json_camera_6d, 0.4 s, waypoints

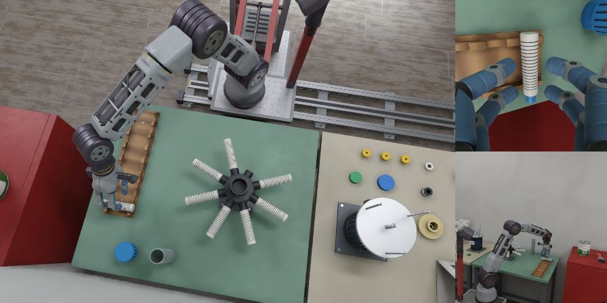R -341 140 972, -5 63 77, -15 76 -63, 31, tips 19 -23 146, 18 24 146, -18 24 147, -18 -24 147. Base. Camera 1804, 0 -30 -95
{"arm": {"position": [-0.341, 0.140, 0.972], "rotation": [0.987, 0.152, -0.056, -0.153, 0.759, -0.633], "gripper": 0.031, "thumb": [0.019, -0.023, 0.146], "index": [0.018, 0.024, 0.146], "middle": [-0.018, 0.024, 0.147], "ring": [-0.018, -0.024, 0.147]}, "base": [0.000, 0.000, 0.000]}

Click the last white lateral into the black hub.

{"arm": {"position": [-0.343, 0.149, 0.989], "rotation": [0.985, 0.161, -0.056, -0.160, 0.763, -0.626], "gripper": 0.032, "thumb": [0.019, -0.023, 0.146], "index": [0.018, 0.024, 0.147], "middle": [-0.018, 0.024, 0.147], "ring": [-0.018, -0.023, 0.147]}, "base": [0.000, 0.000, 0.000]}
